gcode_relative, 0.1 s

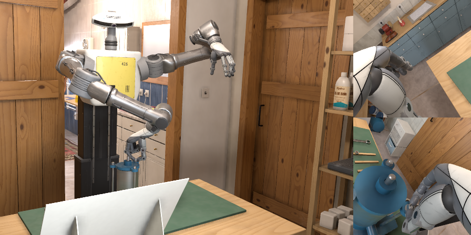R 522 -88 183, -1 2 -100, -77 -63 0, 0, tips 18 39 122, 19 63 123, 7 48 68, -11 46 61. L 521 341 553, 0 0 -100, -100 0 0, 104, tips 9 10 133, 25 -112 135, 7 -113 135, -11 -113 131. Base. Camera 1878 -829 626, -81 56 -16, 56 83 4

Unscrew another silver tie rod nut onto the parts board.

T1 G91 G1 X0.3 Y-0.4 Z0.1 A-0.1 B0.1 C12.3 S0.0
